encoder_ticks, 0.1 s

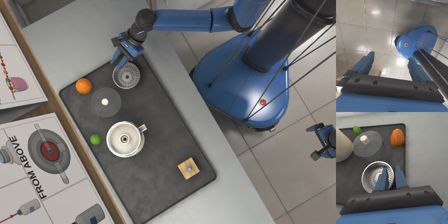R joints 57 -9 108 31 -64 135, 398 -513 64, 69 -20 -70, -29 -96 0, 22. L joints 17 -25 131 0 -104 131, 274 273 56, 3 1 -100, -54 -84 -2, 94. Torso joints 787. Base. Camera 577 -200 1354, -9 -5 -99, -51 86 1
2694,1949,3273,2400,1316,3583,22,2236,1763,3541,2050,860,3538,94,787,0,0,2048

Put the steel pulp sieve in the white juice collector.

2688,1955,3240,2404,1343,3574,22,2237,1763,3541,2050,860,3537,94,787,0,0,2048
